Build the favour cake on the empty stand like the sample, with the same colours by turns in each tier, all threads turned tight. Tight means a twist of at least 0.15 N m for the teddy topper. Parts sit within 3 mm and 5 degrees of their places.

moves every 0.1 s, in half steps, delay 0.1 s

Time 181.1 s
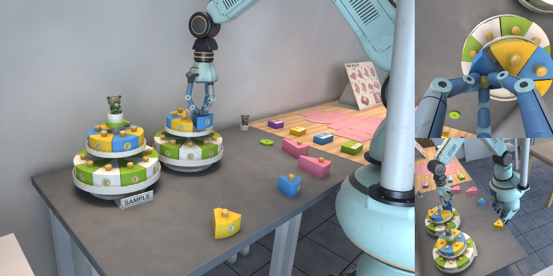C519 R500562492501600500440501580011t500486646i512507645m488507646e566455457

hold
hold
R491504501502506501500
R487508502502510501500
R491514501500508500500
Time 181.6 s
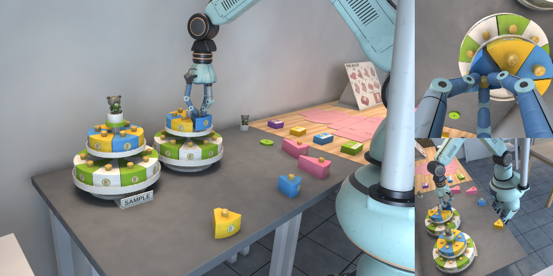C519 R498562492500600501443499582011t500486646i512507645m488507646e565455458

R497518501t500507497i491495495m509494495
R500516500t500502499i497498499m503498499
R500508500t500499500i501501500m499501500
Rt500497500i503502500m497502500
Rt500496500i503502500m497502500
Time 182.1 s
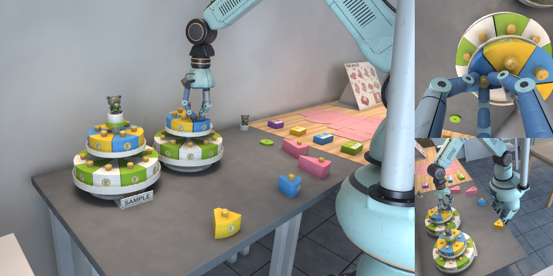C519 R498566493500600501445500583014t500485646i513507646m487508646e563457459

hold
Rm498501500
R500496500t500496500i504502500m496502500
R499474497t500496500i504503500
R501450492
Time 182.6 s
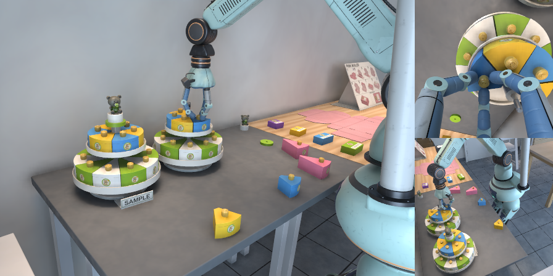C519 R498565493500600501445500583023t500480646i517509646m483510646e563457459

R505448472m498501501
R511462447498502499500i501501501
R516490417498504499500
R521518395500504500500
R522538387500504500500
